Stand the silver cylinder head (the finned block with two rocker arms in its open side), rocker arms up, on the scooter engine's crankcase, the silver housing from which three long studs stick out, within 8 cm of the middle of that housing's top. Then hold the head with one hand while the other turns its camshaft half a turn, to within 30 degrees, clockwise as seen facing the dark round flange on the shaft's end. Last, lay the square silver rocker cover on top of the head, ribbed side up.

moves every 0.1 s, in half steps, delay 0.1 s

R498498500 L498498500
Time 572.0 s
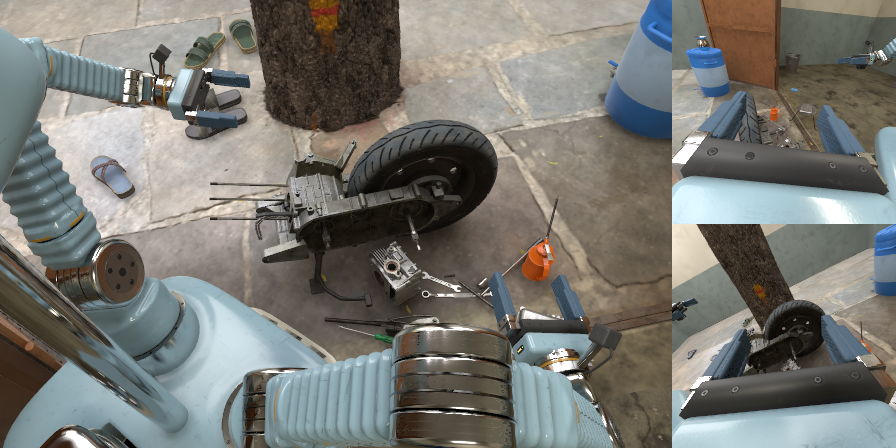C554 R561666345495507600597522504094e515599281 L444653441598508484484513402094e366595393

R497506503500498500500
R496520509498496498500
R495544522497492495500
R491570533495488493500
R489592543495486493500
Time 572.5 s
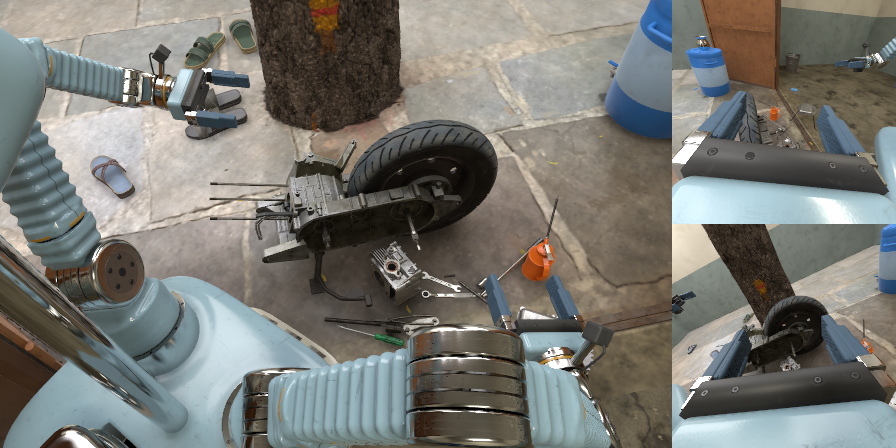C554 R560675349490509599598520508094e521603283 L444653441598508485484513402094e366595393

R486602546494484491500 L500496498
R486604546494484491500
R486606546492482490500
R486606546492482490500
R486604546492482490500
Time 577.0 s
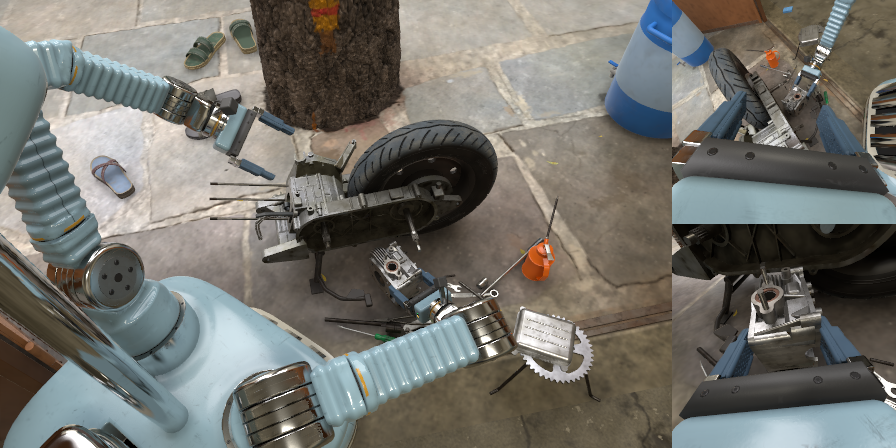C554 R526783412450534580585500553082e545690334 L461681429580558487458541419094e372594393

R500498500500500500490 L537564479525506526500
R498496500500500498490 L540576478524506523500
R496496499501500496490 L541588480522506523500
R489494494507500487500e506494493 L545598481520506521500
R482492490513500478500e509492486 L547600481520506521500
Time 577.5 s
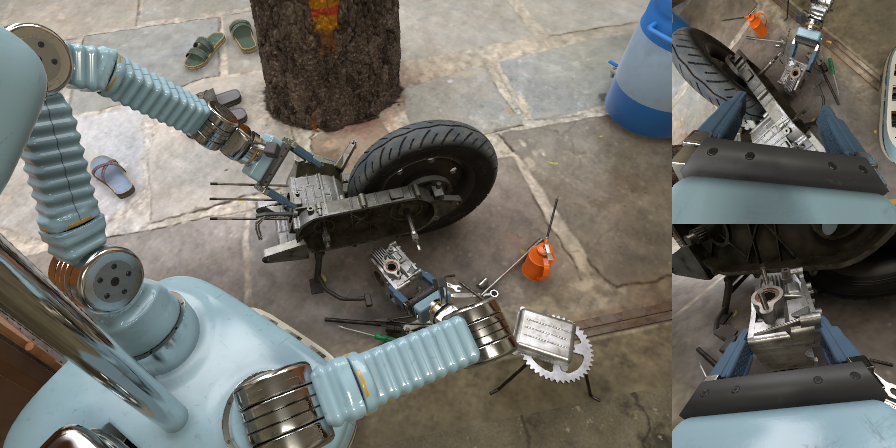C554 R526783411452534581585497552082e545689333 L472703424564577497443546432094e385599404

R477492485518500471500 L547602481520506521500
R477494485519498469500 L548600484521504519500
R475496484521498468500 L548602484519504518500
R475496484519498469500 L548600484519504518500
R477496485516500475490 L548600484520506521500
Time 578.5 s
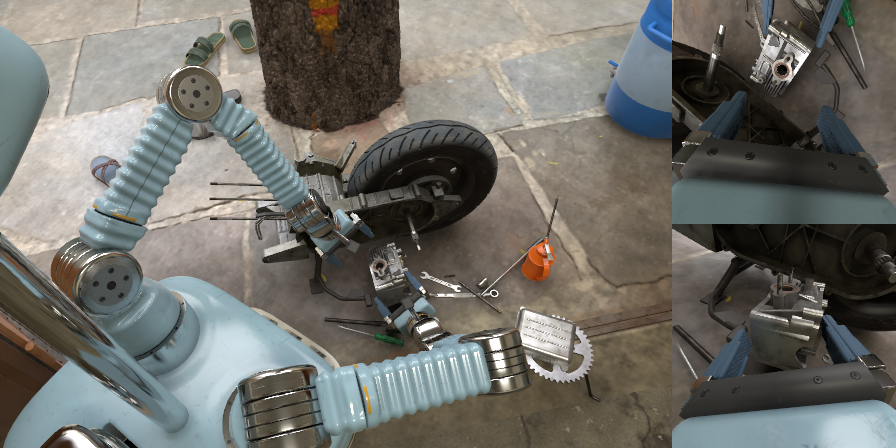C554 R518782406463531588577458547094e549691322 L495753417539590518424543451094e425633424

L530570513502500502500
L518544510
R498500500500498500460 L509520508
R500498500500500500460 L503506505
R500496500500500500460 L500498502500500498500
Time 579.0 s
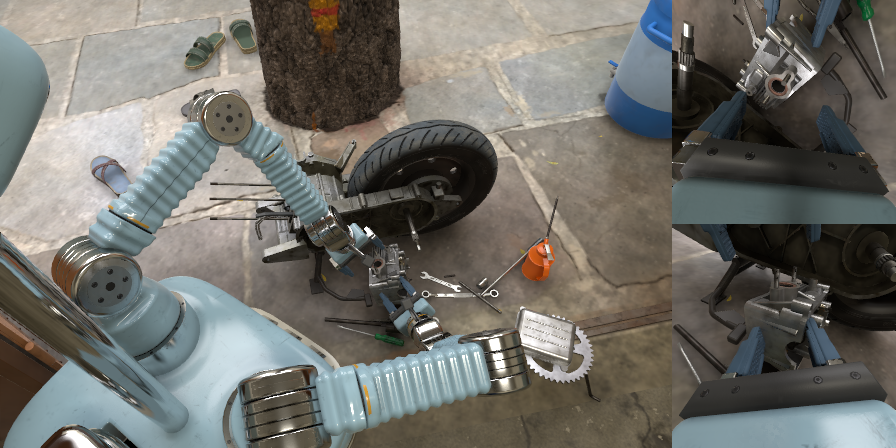C554 R518782406462531587577458548048e549691322 L501767419537591519423542452094e436647423

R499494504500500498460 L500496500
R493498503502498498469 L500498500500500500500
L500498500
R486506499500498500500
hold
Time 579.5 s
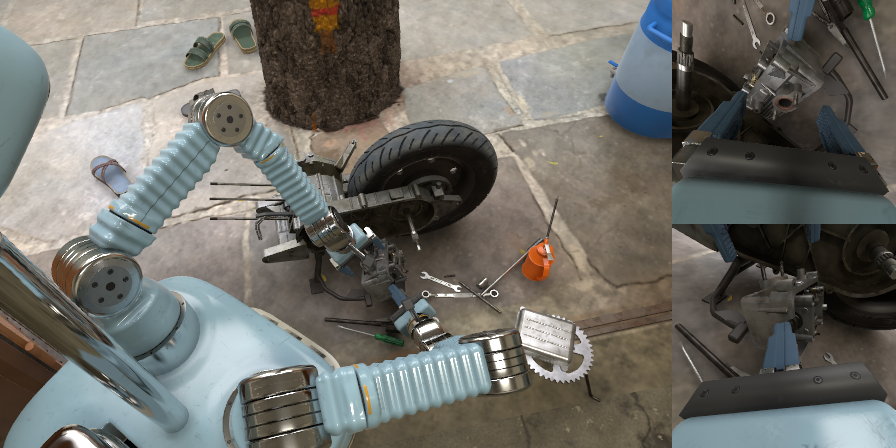C554 R518782406462531587577458548000e549691322 L501767419537591519423542452094e436648423

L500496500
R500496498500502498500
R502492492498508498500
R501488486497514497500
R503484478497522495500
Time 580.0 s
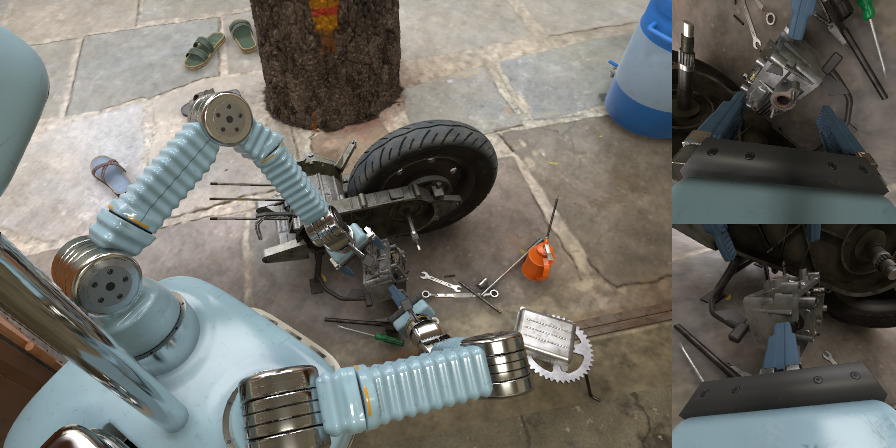C554 R518781404467533589579458545000e550691318 L501767419537591519423542452094e436648423

R497482477495528495540
R485480483495532495540
R471480494493532492540
R461482500493534492540
R462486506491536492540
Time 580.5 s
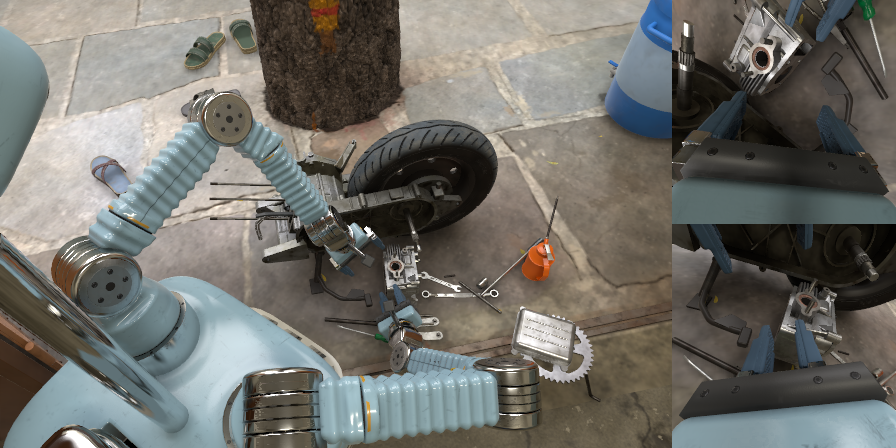C554 R513777401493538592586455524045e551693310 L501767419537591519423542452094e435648423

R469492510491538492540
R475494513491534492535
R483496511493528492500
R490496508495518495500
R495498505
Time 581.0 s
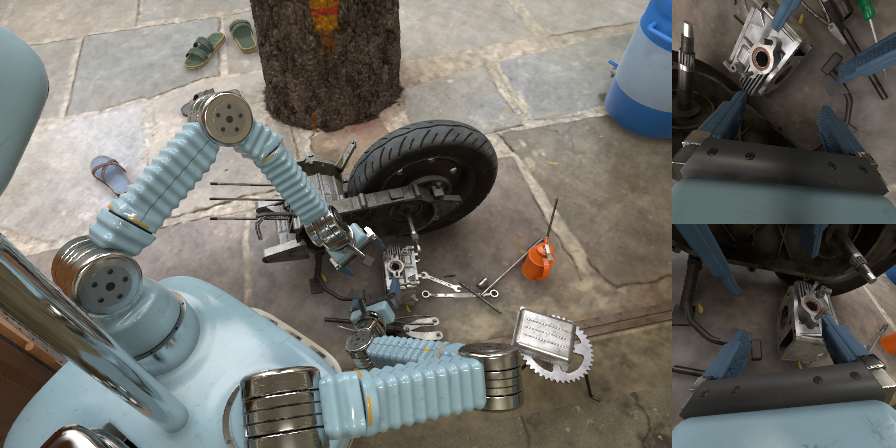C554 R508776404518543588587451506094e548698318 L501767419537591519423542452094e436648423

hold
hold
hold
R508496491503500507500
R518494483504500517500e512496455
R530492474508500528500
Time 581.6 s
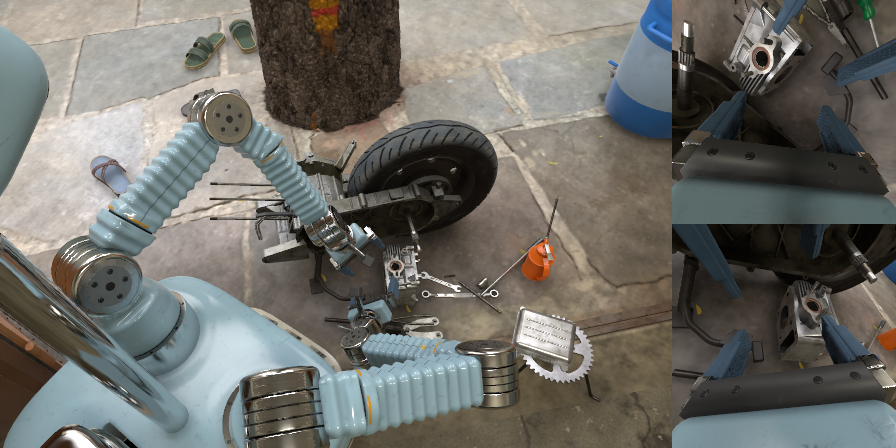C554 R509776403519543588589454504094e548699316 L501767419537591519423542452094e436648423

R539494469511498535500
R547502471512498539500
R553508481512498539500
R551514492512498539500
R545516501511498535500
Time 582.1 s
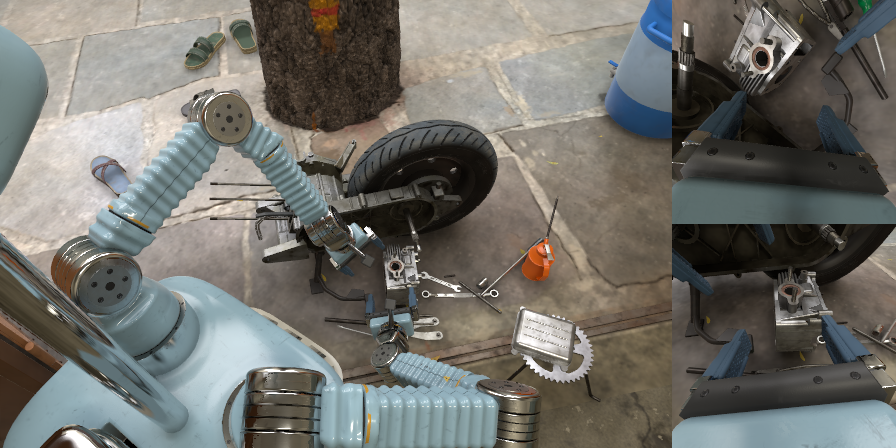C554 R518777398506539592598480502094e551697300 L501767419537591519423542452094e436648423

R530516514507498526500e487532473
R514514530503498515500
R503512542503500507500
R497510544
R498510540
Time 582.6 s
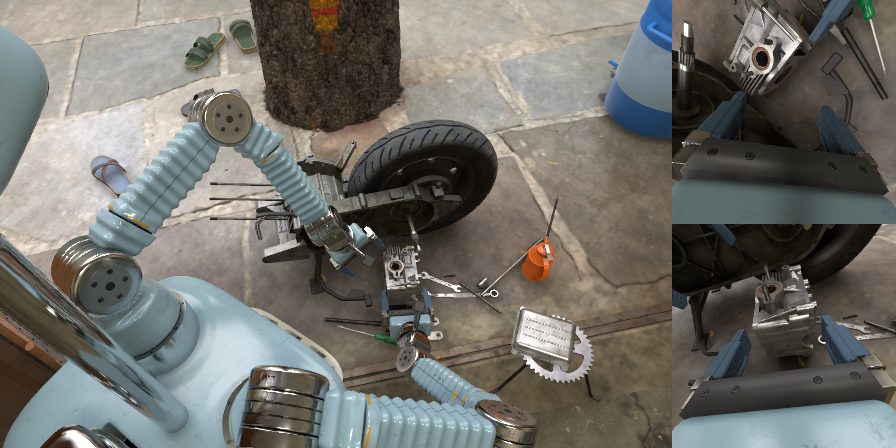C554 R525782404497534594600500503094e548705297 L501767419537591519423542452094e436648423

R498510536
R499506524
R499500512
hold
hold
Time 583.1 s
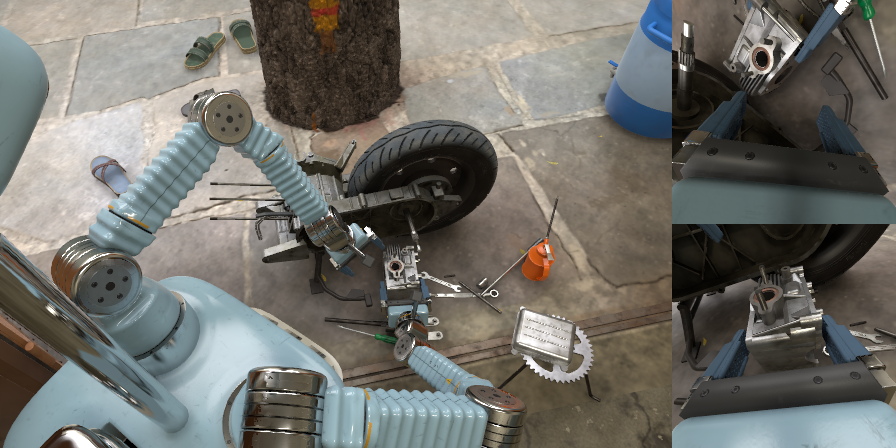C554 R524784410498534594600500503094e547707302 L501767419537591519423542452094e436648423

hold
R500498500500500500460
R500498500500500500460
R500496500500500500460
R498496500500500500490
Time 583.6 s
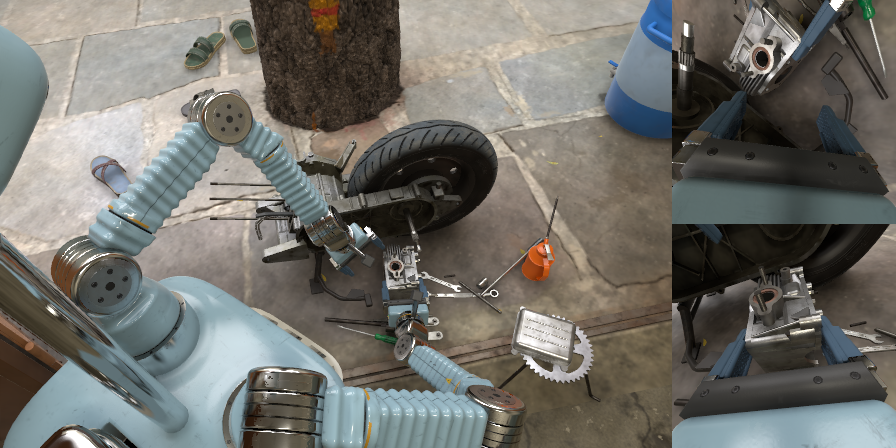C554 R524784410498534594600500502084e547707302 L501767419537591519423542452094e436648423

R498496500500500500490
R498496500500500500490
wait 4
R496496499499498494500
R492494500499498487500
R486494499500496482500
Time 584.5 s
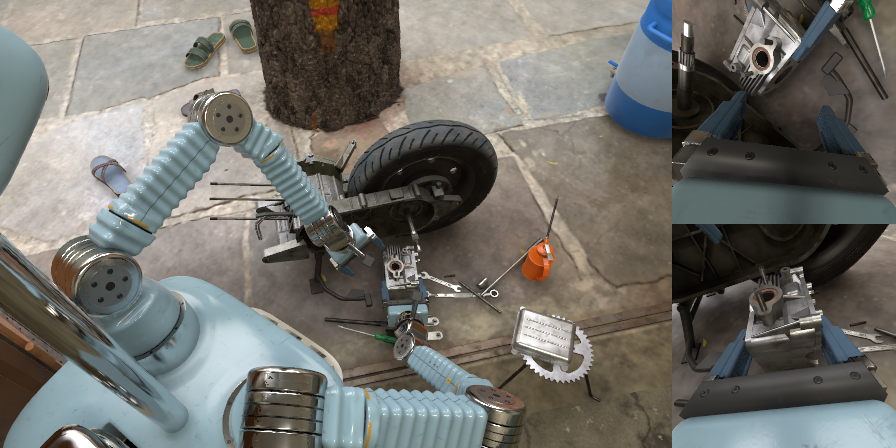C554 R524784410499534594600499502084e547707303 L501767419537591519423542452094e436648423

R484494499501494478500
R484494497503486478500
R488494498503476478500
R491494496502470480500
R493494494502468482500
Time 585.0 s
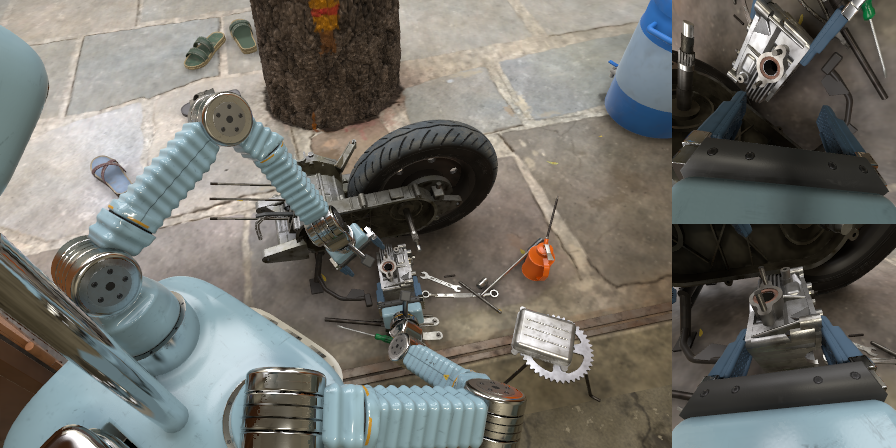C554 R521783410494533594597482513084e548704305 L501767419537591519423542452094e436648423

R495496493501466484500
R497496493503464484500
R496496491503466484500
R496498491505470485500
R494498491507476485500
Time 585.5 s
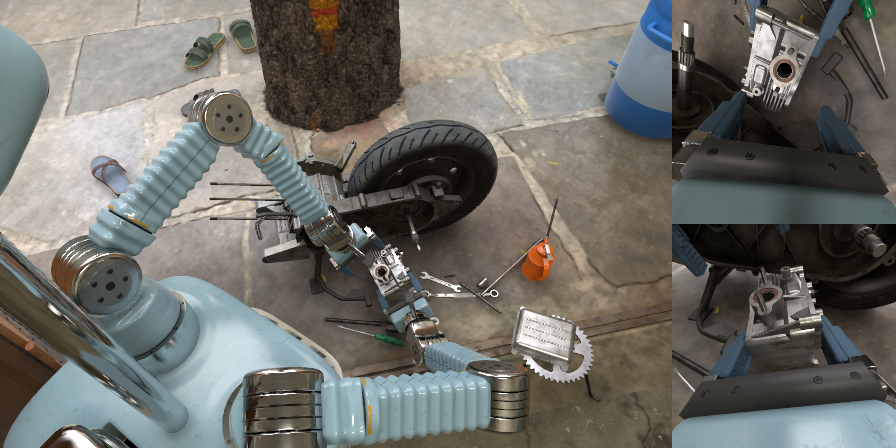C554 R520783409472532590588470537084e549698311 L501767419537591519423542452094e436648423

R494498491507482485500
R493498492505488487500
R493496494504492489500
R497496495
hold
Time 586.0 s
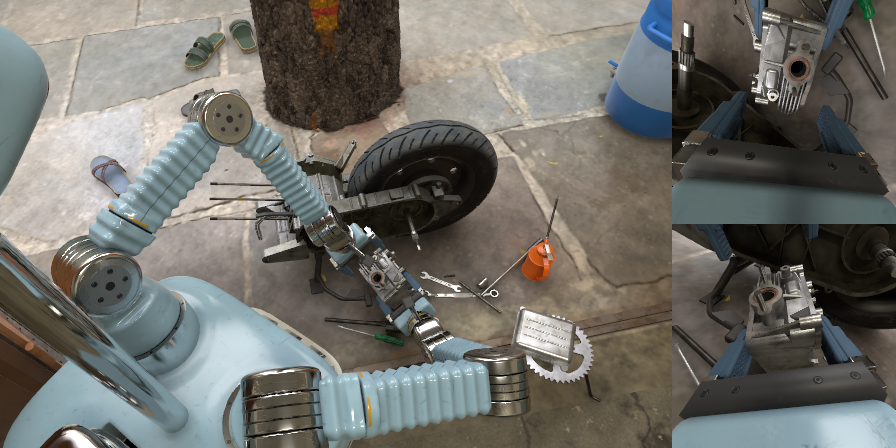C554 R518783407463531587577458548084e549696315 L501767419537591519423542452094e436648423

R500496498
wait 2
L503508503
L509520504
L515534507
L517538508500498498500
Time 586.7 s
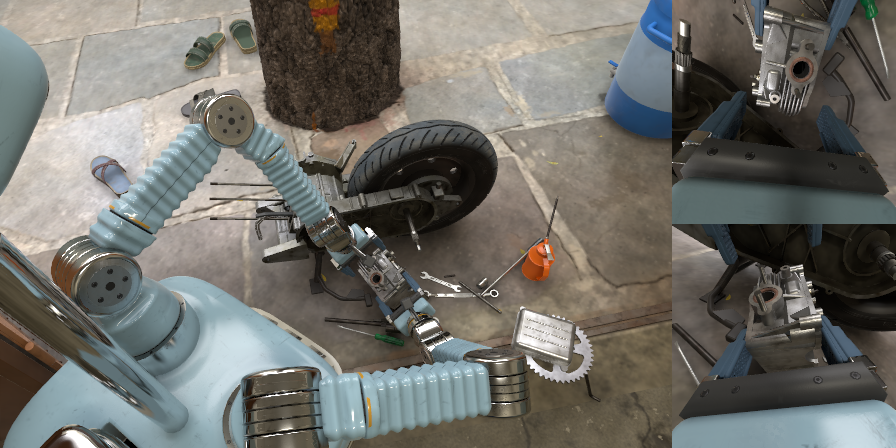C554 R518783407463531587577457548084e549696315 L502770420537591519423542452094e437652423

L514536509
L512530509
L509522506
L507514504
L503506503
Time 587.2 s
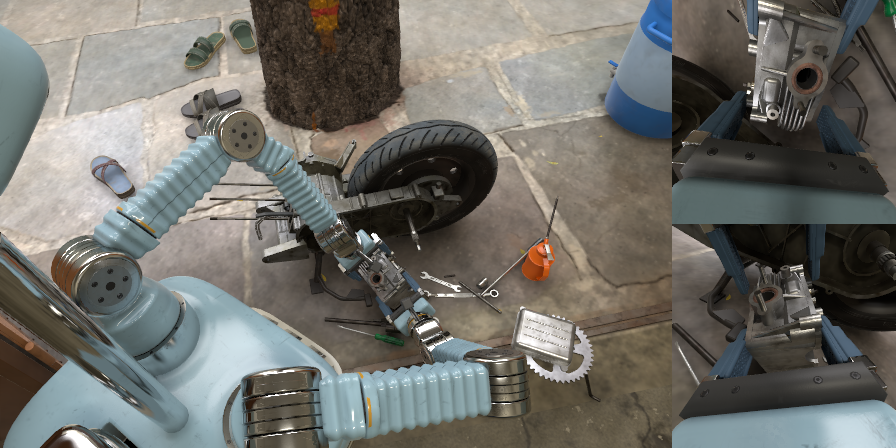C554 R518783407463531587577457548084e549696315 L506778422538591520423542452094e440659423

hold
hold
hold
L500496500500500500460
L500496500500500500460
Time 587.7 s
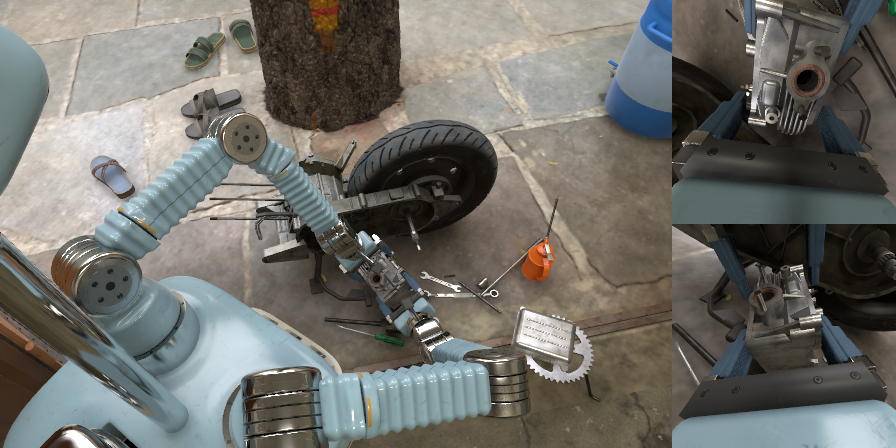C554 R518783407463531587577457548084e549696315 L506779422538591520423542452094e440660423

L500496500500500500460
L502496500500500498460
L500496500500500498490
L500496500500500498490
L500496500500500498490
hold
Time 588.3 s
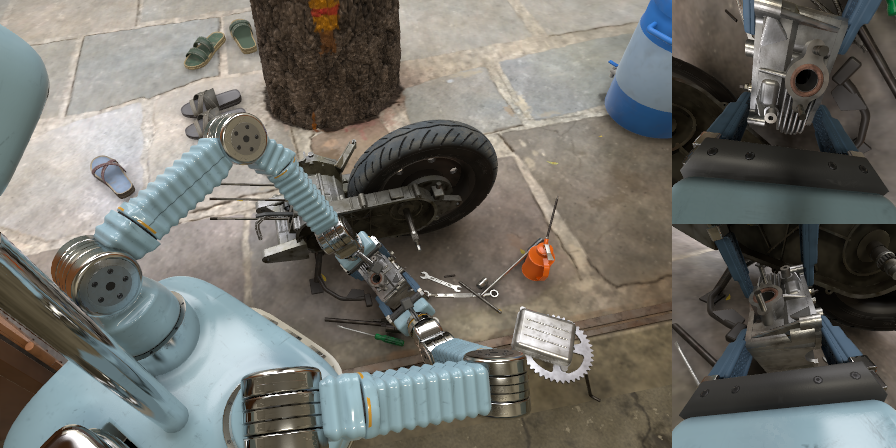C554 R518783407463531588577457548084e549696315 L506779422538591519423542452082e440660423

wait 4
L502494500
L502492500
hold
hold
R499488494501500496500 L501486496501500496500
R501478488502500490500 L500480490504500491500
R502462482504498480500 L500466482506498481500
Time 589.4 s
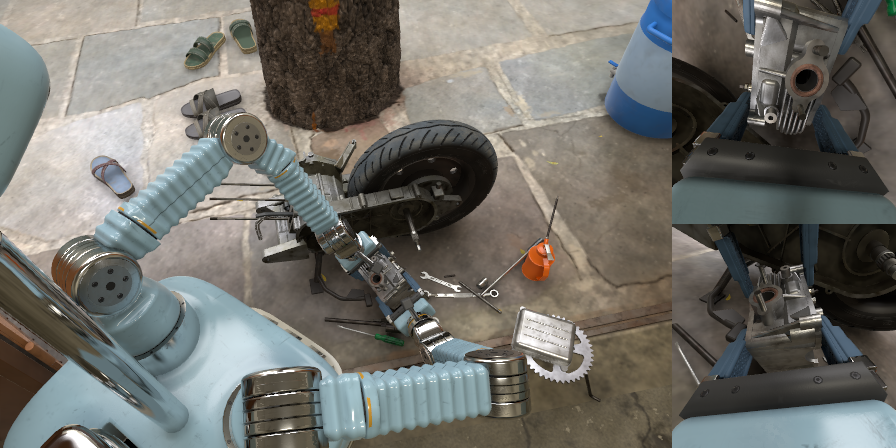C554 R518783406463531588577457548084e550696314 L506779421538591519423542452082e440660423

R503450474507496475500 L501454476507498475500
R504436470508496471500 L500442469509498469500
R503428468509496469500e515458430 L501436467507498467500
R503418468507496465500 L501428467506498464500
R503408468507496465500 L501418467506498462500
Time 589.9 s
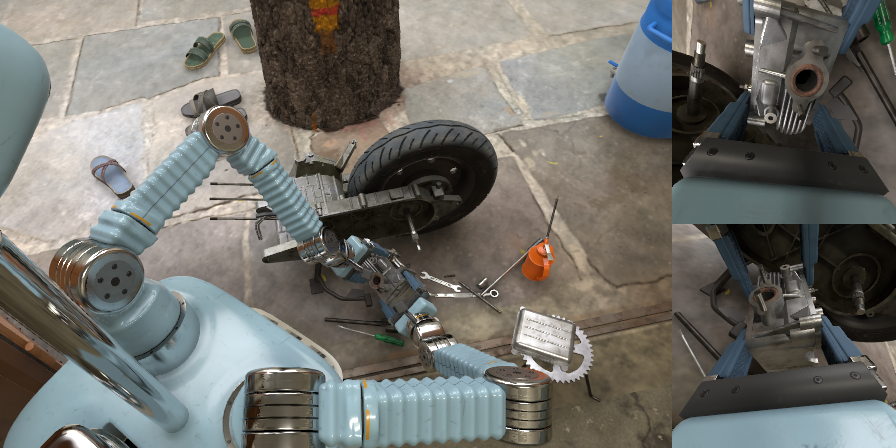C554 R519771400468535588565440547084e554687302 L506769415555579525435560453082e428663431

R495402474507494465500 L495414476506496462500
R487402485506494464500 L487412485506496464500
R476402497505494466500 L478414499505496466500
R468398505505494468500 L470410508505496468500
R461400512507494469500 L464410515505494468500
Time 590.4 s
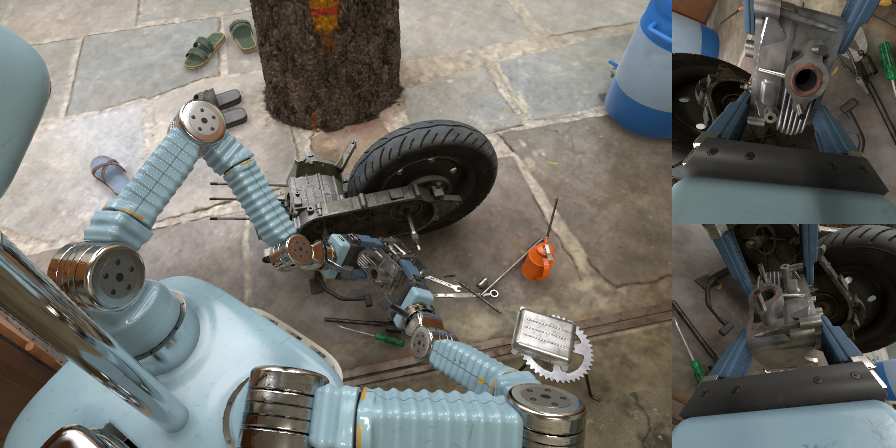C554 R517748395477540589543423546084e555668292 L504750410576559529457578454082e416665437

R460404516506494471500 L463412521506494471500e429492518
R452410525510496471500 L459416528508496473500
R446418531514498474500e474442564 L453422539512498474500
R438428540517500477500e478470567 L447428546517500477500
R436434544519500477500 L446432552519500479500
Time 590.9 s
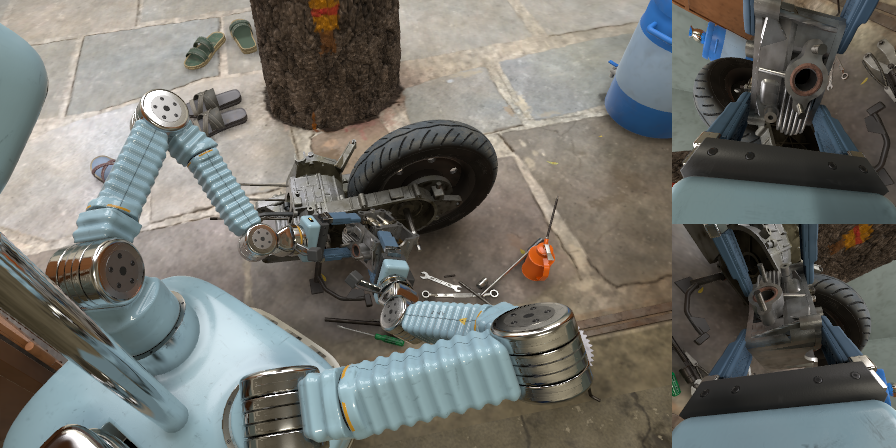C554 R507726400485540590523412543084e550642308 L493730415587538532477588458082e396661441

R433436547521500480500 L443432557519500479500
R432444549521500480500 L443440557518500481500
R429458554518502483500e474524593 L440454563518500483500
R426478558517502487500 L439472567515502487500
R423498563516504491500 L435490574514504491500
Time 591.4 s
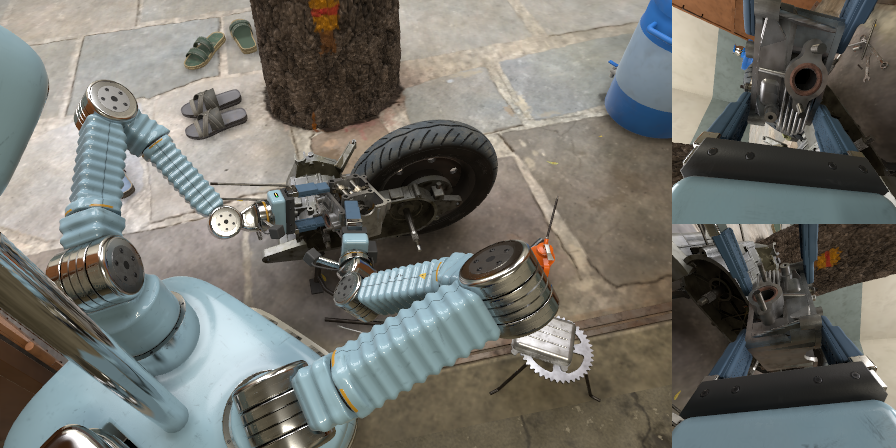C554 R489712414495527596509404527084e542642333 L477716429593517532491596473082e367652438

R423514565516506493500e458580612 L435504576514504493500
R420522569513506495500e466620591 L432512578513504495500
R420524567513506495500e468634573 L434514578511504494500e447508481
R427524562513506497500e455612568 L440514571511504496500
R435526556511504496500e441580567 L445518564509502496500e485508495
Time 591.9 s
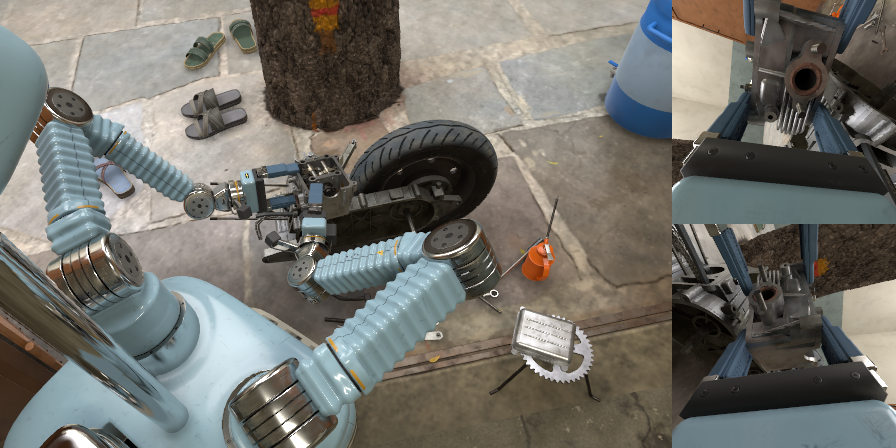C554 R473716429502517599507402517084e535663352 L462719446596511526493598484082e352652433

R453528539509502496500 L464520545507500495500e484526499
R471528522 L480522528e487536501
R486522509505500497500 L493516515
R491514502 L500508508
L503500505
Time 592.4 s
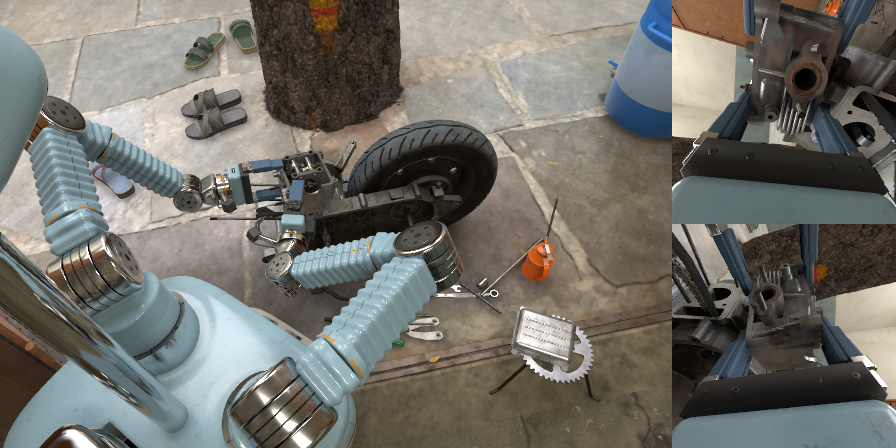C554 R463724438506512599507401511084e526677362 L452726455597509523493599489082e348656432

L503496503
L503492503500496498500
hold
hold
R496498499 L503494505501496496500
R496500499504498493500 L503498503502496492500
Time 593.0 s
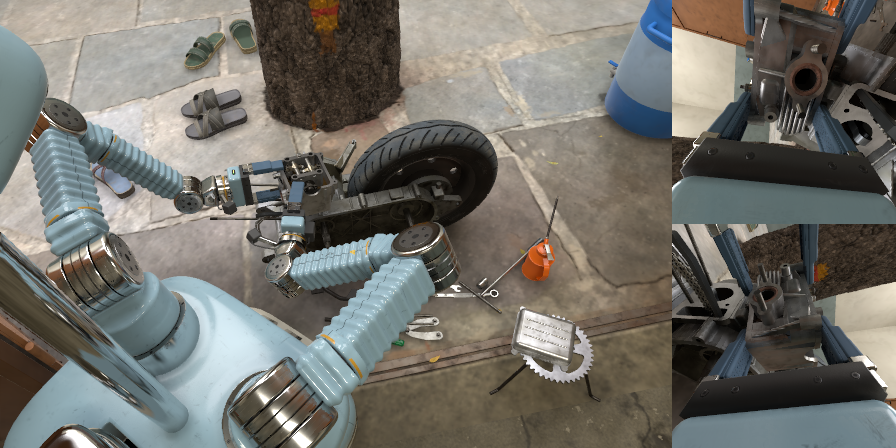C554 R463725438506511599507401511084e526677362 L452726455597509524493599490082e348657432

R496504499502498490500 L503500503502496490500
R496504499502500490500 L503502503500496490500
R496504499504500493500 L503502503502498492500
R496506499 L503502503
R496506499 L503500503501496496500
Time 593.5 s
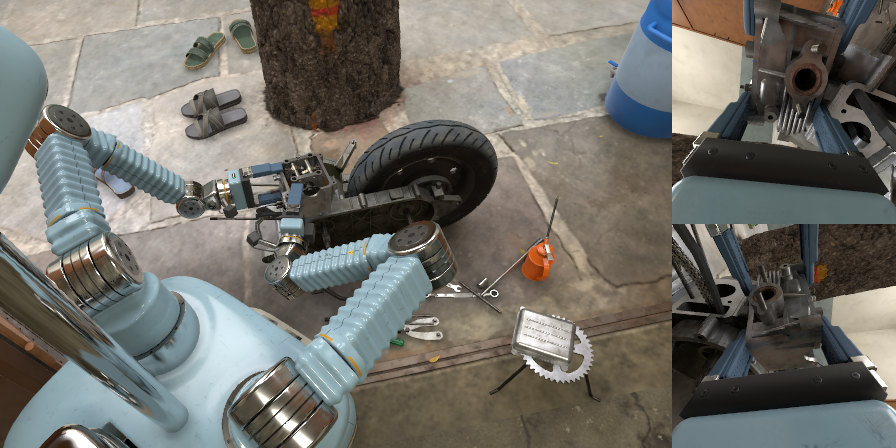C554 R463727438507510599502401510084e524678363 L452728455597504524498600490082e348661433

R496504499 L503500503
R496504499 L503500503
R496504499 L503500503
R496506499 L503502503
R500494500 L502494500498498500500
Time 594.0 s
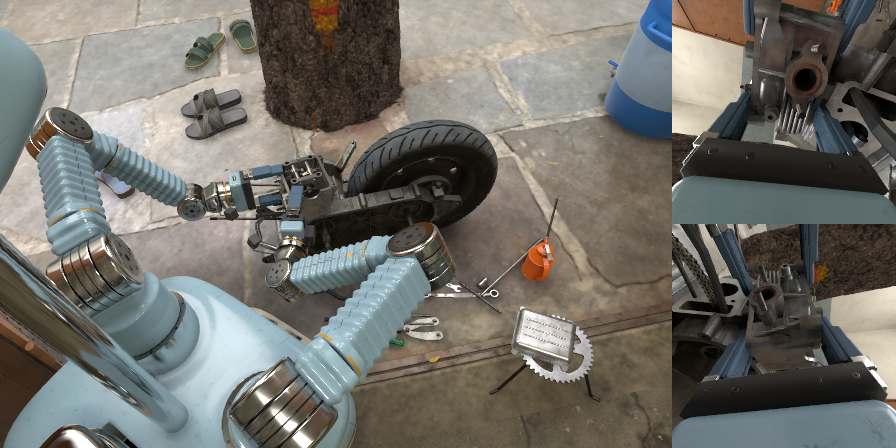C554 R463728438507509599501400509084e524679364 L452730455597503524499600492082e348663433

hold
R498494500
hold
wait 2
L503496503498496498500
hold
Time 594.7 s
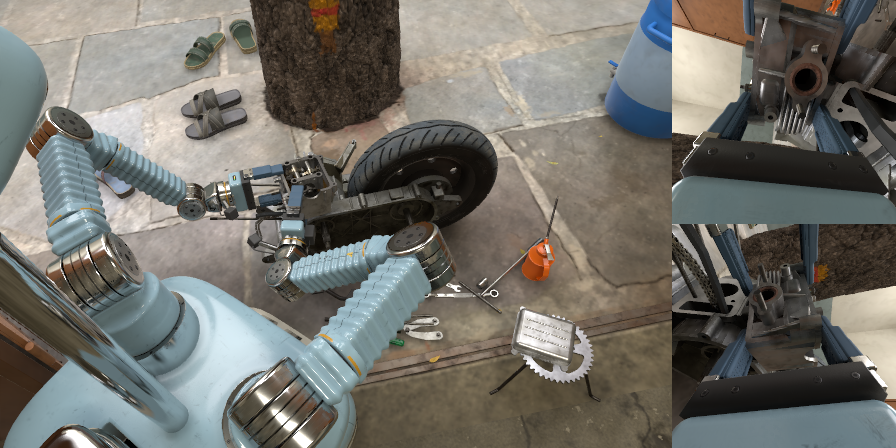C554 R463728438507510599502401510084e524679363 L452730455597504524498600491082e348663433

R496498499
R496502499500500498510 L503500503498498498512
hold
R498500500500498498500
hold
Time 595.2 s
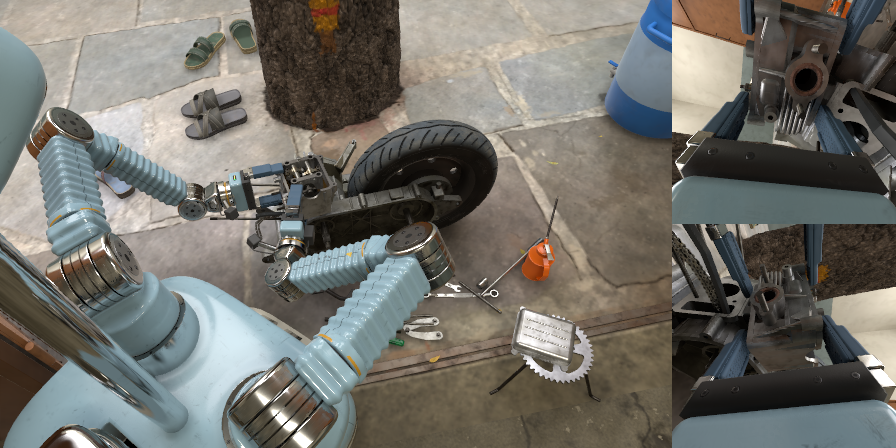C554 R462729438507510599501401510094e523679364 L453730455597503524499600490094e349664433

R500496498 L498498500
R501496488502496500500 L490496498
R503496476502492500500 L480496496
R506494462500486502500 L463496490
R506490452499484504500 L453494488500498500460
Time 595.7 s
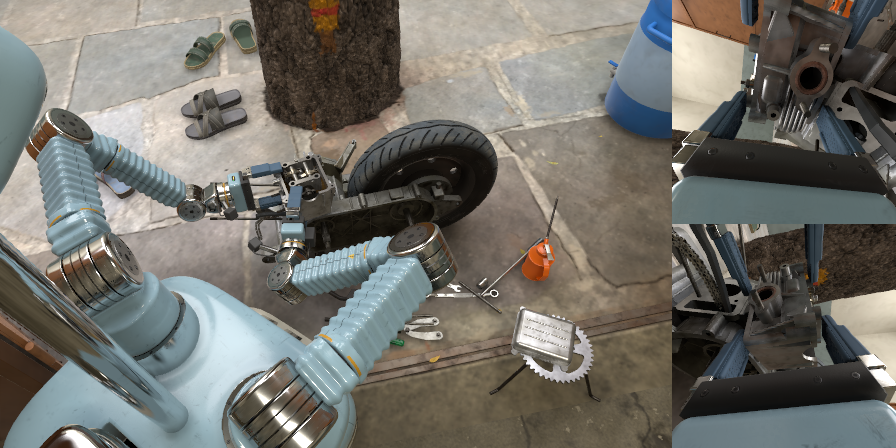C554 R463728435502509600500400509094e526677362 L450730455597503525500599490094e346663432

R508488455499484512500 L457484489493494503460
R509486469498488520500 L470476496486488507460
R509482486494494529500 L484466499477484511460
R509480496493498535500e532500464 L493462503472480515468
R510478500492500539500 L498458502470478514500
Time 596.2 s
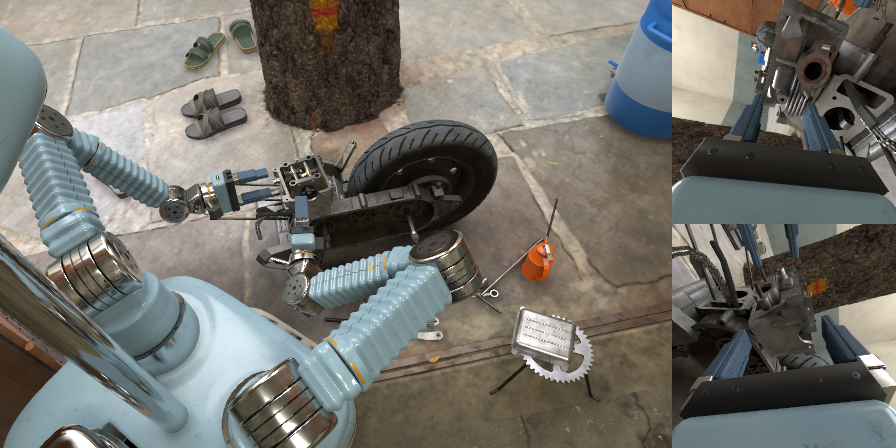C554 R464726428491511599512402512094e533674355 L442726454594510531496598481045e342654429

R510480500491500541500 L498458502470476514500
R510478500491500541500 L496458501470476516500
R510480500492498539500 L496460501470478516500
R510478500492498539500 L496458499470478514500
R510478500490500539500e525508460 L496458499470476514500
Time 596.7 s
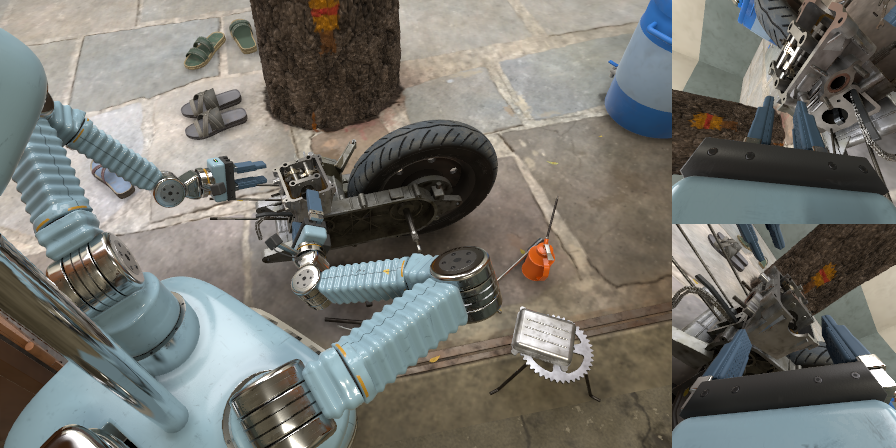C554 R467722428486515598545413520094e540674346 L442717454584532544490589455028e347633423

R508478502489500541500e522512462 L500458500470476516500
R508480502491500541500 L502462498470476516500
R509484504491500541500 L516468493470476516500
R507484506492500539500 L529472488472476515500
R507486508490500539500 L541474482470478514500
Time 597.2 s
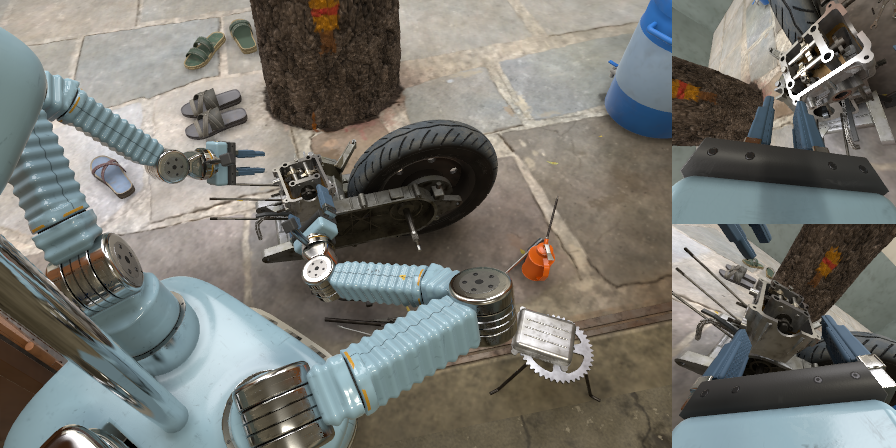C554 R469717429480518596574438527094e546676336 L443708454567556548492570429028e361608410

R506486509490500539500 L541478480470478514500
R506486509492498539500e508508479 L541478480470478514500
R507486508492500537500e507494487 L539480480472478515500
R505488505493500531500e503484497 L534480483477480513500
R503490505495500523500e502484500 L528484483481484510500
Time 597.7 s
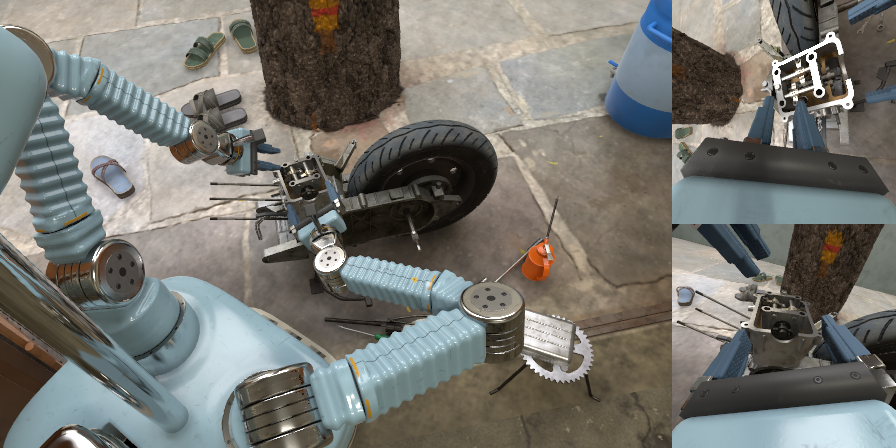C554 R471714431474518595590468531094e548676332 L453703449551575543499551414028e378597401

R503492505496500520500e502490500 L523486487484488507500
R503492505496500518500e500490498 L519488486484490507500e528490483
R502492502496500518500e500490498 L521486490487490505500e549484470
R502492502497500516500e500492498 L519488490489490506500e549486472
R502492502497500516500e500494498 L521486490491490506500e532494484
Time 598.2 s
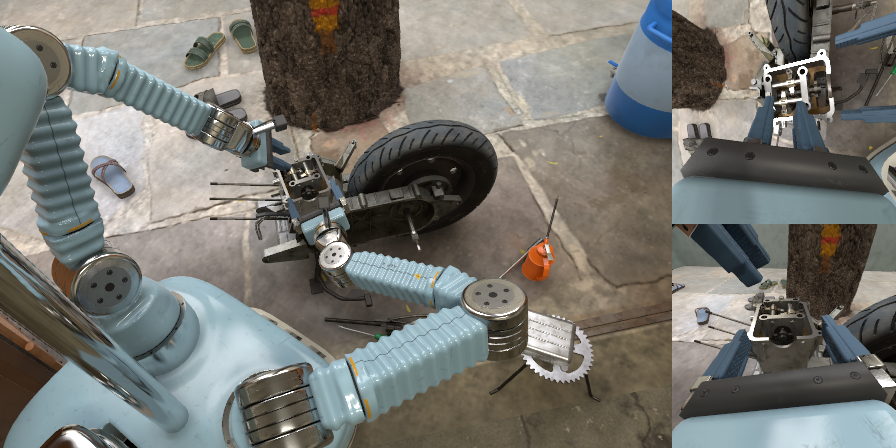C554 R471713432471517594594485532094e548674332 L459700446542583537505539408028e389593394

R501492504497500514500e502494500 L516490491489490506500
R501494504497500514500e502492500 L515490489487490505500
R503492503497500516500 L519488486484488507500
R503492503494500517500e503492497 L530486484479484512500
R502494502494500517500e500490502 L537492481472480515500
